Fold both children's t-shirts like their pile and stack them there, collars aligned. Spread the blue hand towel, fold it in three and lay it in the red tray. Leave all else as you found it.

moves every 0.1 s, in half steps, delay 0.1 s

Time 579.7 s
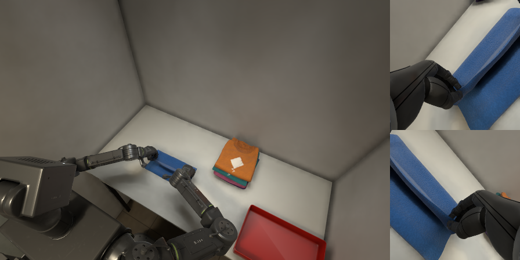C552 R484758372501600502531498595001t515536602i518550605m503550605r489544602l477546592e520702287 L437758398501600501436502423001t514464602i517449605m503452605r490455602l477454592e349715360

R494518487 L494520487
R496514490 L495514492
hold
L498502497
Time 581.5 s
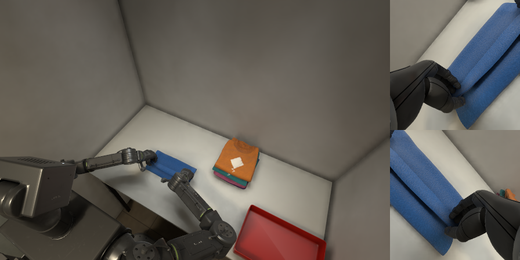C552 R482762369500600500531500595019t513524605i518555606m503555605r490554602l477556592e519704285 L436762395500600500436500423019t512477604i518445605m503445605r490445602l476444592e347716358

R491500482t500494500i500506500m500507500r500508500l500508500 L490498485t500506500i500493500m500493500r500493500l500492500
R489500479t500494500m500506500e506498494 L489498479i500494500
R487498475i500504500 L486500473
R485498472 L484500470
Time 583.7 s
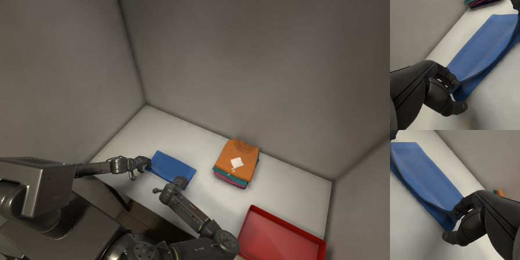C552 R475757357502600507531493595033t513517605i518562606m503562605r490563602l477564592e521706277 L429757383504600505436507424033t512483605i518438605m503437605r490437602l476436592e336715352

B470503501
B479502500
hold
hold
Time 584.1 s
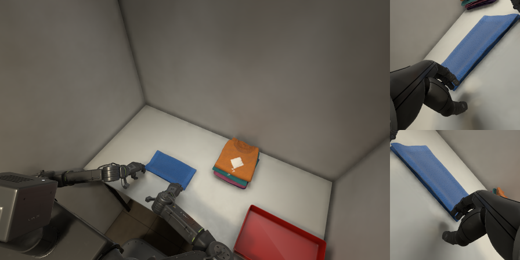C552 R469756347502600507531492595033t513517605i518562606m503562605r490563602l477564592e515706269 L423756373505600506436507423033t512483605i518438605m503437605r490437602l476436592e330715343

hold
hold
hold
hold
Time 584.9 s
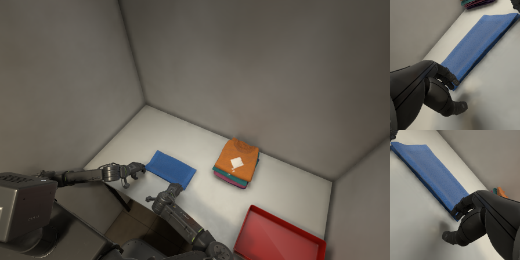C552 R469757348502600507531493595033t513517605i518562606m503562605r490563602l477564592e515706269 L423757374504600505436507423033t512483605i518438605m503437605r490437602l476436592e331715344

R498498497
hold
R501498502 L503498501
R502494518 L517494508
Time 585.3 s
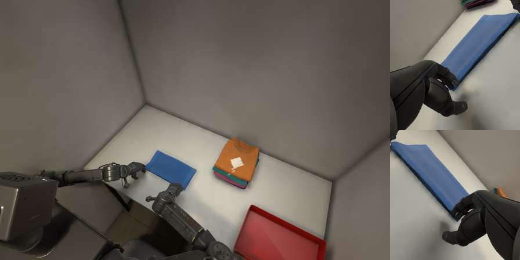C552 R469757348502600507531493595033t513517605i518562606m503562605r490563602l477564592e515706269 L423757374504600505436507423033t512483605i518438605m503437605r490437602l476436592e330715344

R504488537500498500500 L536488520500502500500
R507486564500496500500 L558484537500504500500
R513484584500494500500 L573484549500506500500
R515488592 L577486556
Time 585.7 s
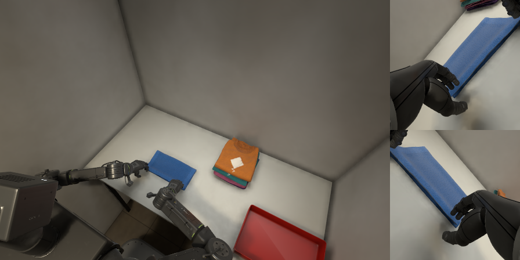C552 R470755353502600507531493595033t513517605i518562606m503562605r490563602l477564592e514705273 L428755377504600505435507424033t512483605i518438605m503437605r490437602l476436592e336717346

R518490590500496500500e483484560 L574490558502504499500
R525496581e485482554 L561496561
R529500574 L552502564500502500500
R536512569498500501500 L541512566498500501500
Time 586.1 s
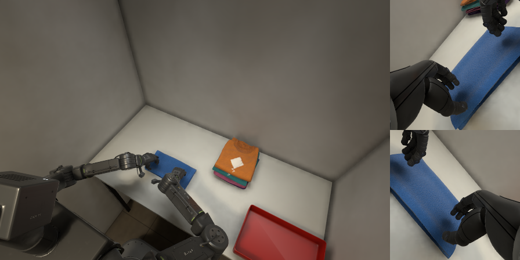C552 R473754369502600506528494596033t513517605i518562606m503562605r490563602l477564592e511703283 L441754387504600505433507426033t512483605i518438605m503437605r490437602l476436592e349717351

R536522565 L538522564497500502500
R529530550497500502500 L527528551497500502500
R520528535 L520530535
R511526517497500499500 L509528518499500503500
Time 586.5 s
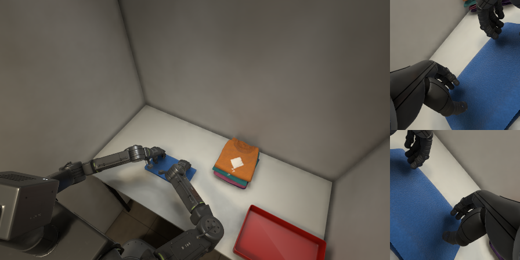C552 R479757380501600504528496596033t513517605i518562606m503562605r490563602l477564592e507702290 L448757398503600503433504426033t512483605i518438605m503437605r490437602l476436592e359716355

R504524507 L504524507
R500522500 L501522502
R500520500500500500500 L500520500
R499516498 L499516498
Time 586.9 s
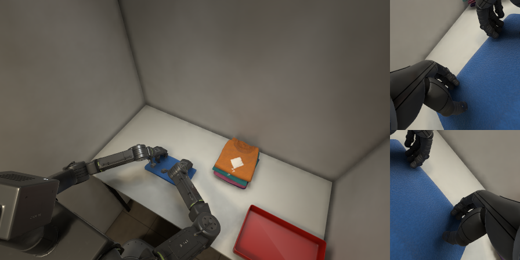C552 R481762383501600503528497596033t513517605i518562606m503562605r490563602l477564592e505703292 L449762400502600502433503426033t512483605i518438605m503437605r490437602l476436592e362716355

R501512497 L499512498
hold
R499504498 Lt501500500
hold
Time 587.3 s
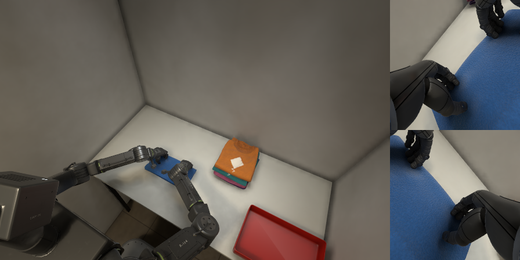C552 R481764383501600503528497596033t513517605i518562606m503562605r490563602l477564592e504703292 L449764401502600502433503426033t512483604i518438605m503438605r490437602l476436592e363716354

Rt500499500
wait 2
R504502495 L502502496
R509502492m500501500 L507502493
R515502486i500500499 L513500487m500500501
R520502483 L520500483t501501500
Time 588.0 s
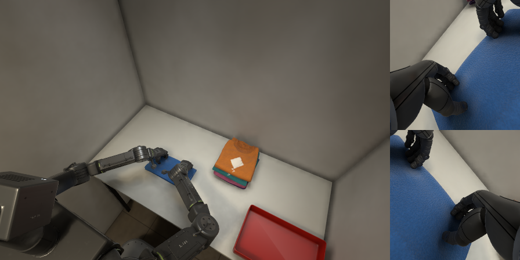C552 R481764383501600503528497596033t513517604i518562606m503562605r490563602l477564592e504703291 L449764400502600502433503426033t512483604i518438605m503438605r490437602l476436592e363716354

R523502481 L525500480
R525502480t499499500 L525502480
R522500482e516492488 L520500483m501500500
R517500485i500499501 L515500486
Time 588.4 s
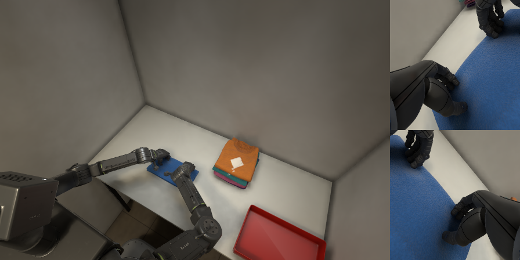C552 R484764380501600503528497596033t513517604i518562605m504562605r490563602l477564592e507703289 L453764398502600503433503426033t512484604i518438605m503438606r490437602l476436592e366717353

L508500490
hold
Rt499498500m499501501 L502502496
R501502497 L501502497t502500501
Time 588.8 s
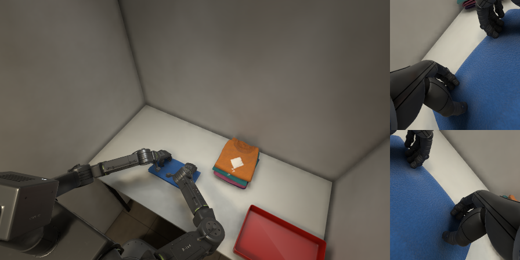C552 R486764379501600503528497596033t513517604i518562606m504562605r490563602l477564592e509702287 L455764396502600502433503426033t512484604i518438605m504438606r490437602l476436592e367718353

Lm499499500
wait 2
B499500500
Rm501500500 Lt501501500 B497500500
Rt499499501i499500500 Lm500499500 B496500500
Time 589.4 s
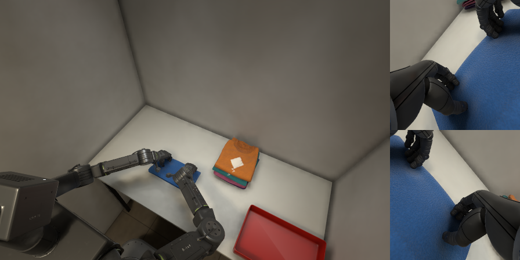C552 R487764379501600503528497596033t512516604i518562606m503562606r490563602l477564592e509702287 L455764396502600502433503426033t513483605i518438605m503438605r490437602l476436592e367718353

B495500500
Lt501502500 B493500500
Rt500498500i500500499 B492500500
Rt501498500 B492500500
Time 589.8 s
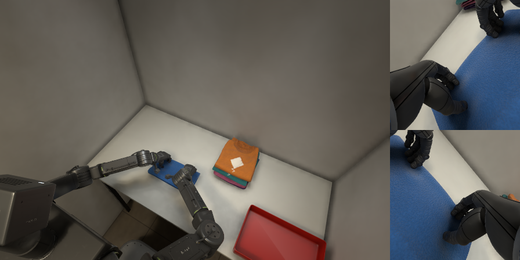C552 R486764376501600503528497596032t512517605i517562606m504562605r490563602l477564592e508702285 L454764394502600502433503426032t513482605i518437605m503437605r490437602l476436592e366718351

Lt501502500 B491500500
Rt501498500 Lm500501500 B490500500
Lt500503500 B489500500
Rt501497500 B489500500
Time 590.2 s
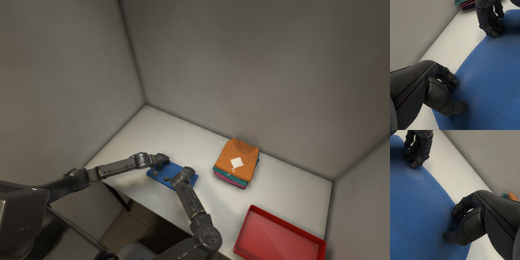C552 R484764373501600503528497596033t512517605i517563605m504562605r490563602l477564592e506702282 L452764390502600502433503426033t513483604i518437605m503437605r490437602l476436592e364718347

Ri500499501 B489500500
Ri501499501 Lt500502500 B490500500
B490500500
Rt501498500m499500499 B490500500
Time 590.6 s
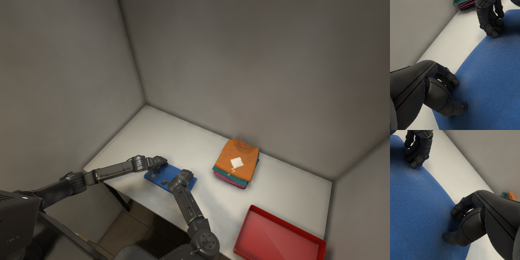C552 R481764369501600503528497596033t512516604i518562606m504562605r490563602l477564592e504702278 L450764386502600502433503426033t513484604i518438605m503438605r490437602l476436592e362718343

Lm501500500 B491500500
B492500500
Lt500502500i500501499 B493500500
Rm500500501 B493500500
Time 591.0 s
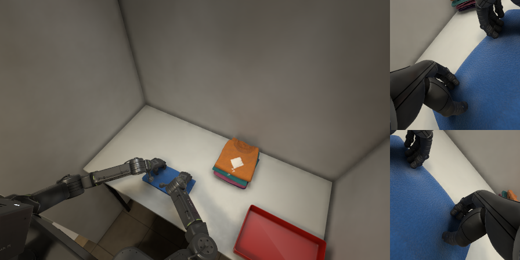C552 R480764365501600503528497596033t513516604i518562606m503562604r490563602l477564592e502702274 L448764383502600502433503426033t513484604i518438605m504438605r490437602l476436592e360718340

Ri499500500 B494500500
Lt500501500i500499500m499500500r500502500l500502500 B496500500
Ri499500499 Lt500495500i500502501m499501500r500505500l500505500 B498500500
Rt500498501 Lt500490499i500504500m500502500
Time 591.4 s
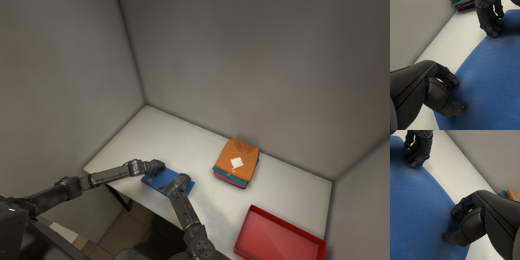C552 R478764364501600503528497596033t513516604i517562606m503562605r490563602l477564592e501702272 L447764381502600503433503426033t513484604i518438605m504438605r490438602l476437592e359718338

Rm501500500 B494500500
Ri500499500 Lt500494499m500503499r500503500l501503500 B481500500
Lt500499500m500503500r500503500l501503500 B465500500
Ri501499500 L493496488500500500500t500502501r500503500 B452500500
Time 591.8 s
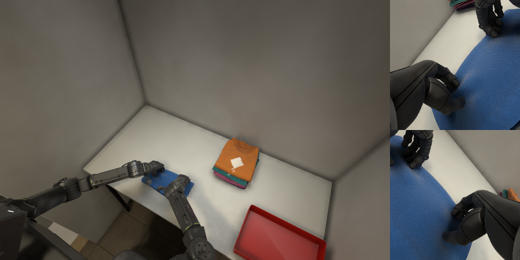C552 R477765361501600503528497596032t512517605i517563605m504562605r490563602l477564592e499702269 L445765378502600502433503426022t513475603i518440605m504440605r490443602l477442592e357718335

Lt500503501i500501500l500502500 B445500500
Lr500502500l500502500 B446500499
Lr500502500 B453500499
Ri500500501 Lt500501500 B465500500
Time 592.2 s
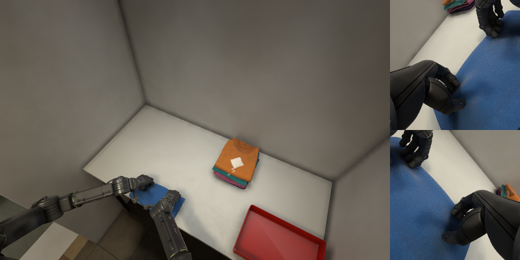C552 R465764339501600503528497596033t513516605i518562605m504562605r490563602l477564592e489702250 L433764356502600502433503426024t512477604i518441605m504441605r490445602l477444592e347718316

Rt500498500 B481500500
Rm499500500 Lt500501500
Rt500498499
hold
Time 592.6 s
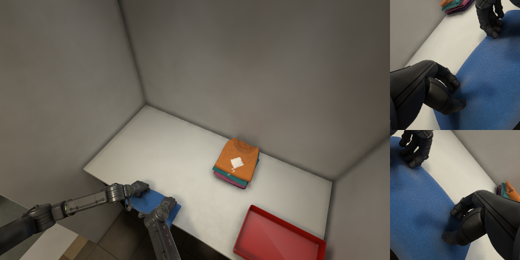C552 R462764333501600503528497596034t513515605i518561606m503562605r490563602l477564592e483702242 L430764350502600502433503426024t512479604i518441605m504442605r490447602l477445592e343718307

Ri499501500m500501501 L499500498
Rt501500500m500502501
Rt501501501
Lt500501500
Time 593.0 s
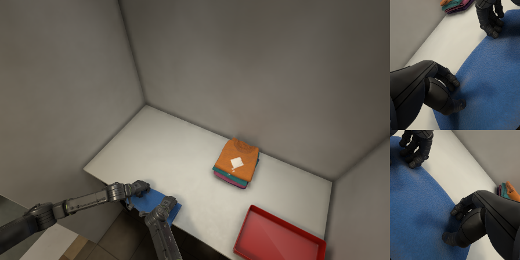C552 R462764333501600503528497596034t513516604i517562606m503562605r490563602l477564592e484702242 L430764351502600502433503426024t512479604i518441605m504442605r490447602l477445592e343718308

Ri500501499
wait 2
R499498498 L499498498
Rt500500499
Ri500500501m501501500 L498498497
R498498497m501502500 L496498493
